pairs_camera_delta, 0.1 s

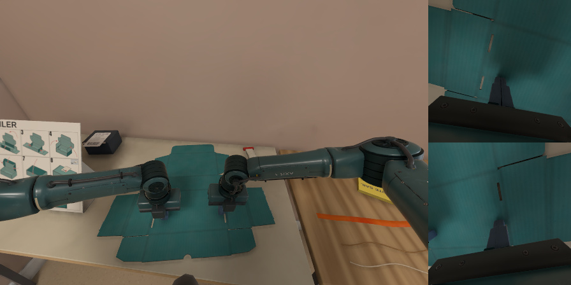R 25 226 561, -15 75 64, 98 5 17, 0. L -161 237 546, -8 74 66, 99 -1 12, 0. Base. Camera 526, 0 -82 -58

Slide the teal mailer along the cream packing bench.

R: position x=+8 y=+2 z=+3 rotation rx=-0.3 ry=-0.5 rz=-0.6 | L: position x=+6 y=+5 z=+0 rotation rx=-0.5 ry=-0.7 rz=-0.4 grip=+5 | base forward=+0 left=+0 turn_left=+0.0
